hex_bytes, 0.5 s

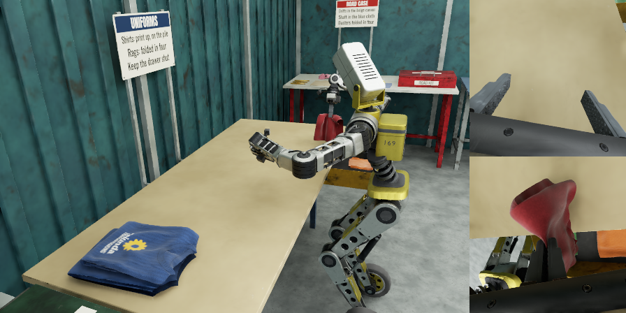R 524 622 2116, -14 94 -32, 38 34 86, 4. L 128 683 1630, 29 71 64, 81 18 -56, 100. Base. Camera 1620, -2 37 93, 100 5 0

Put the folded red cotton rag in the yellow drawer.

634A6973D800800800FFF80080080080080080016A800800800
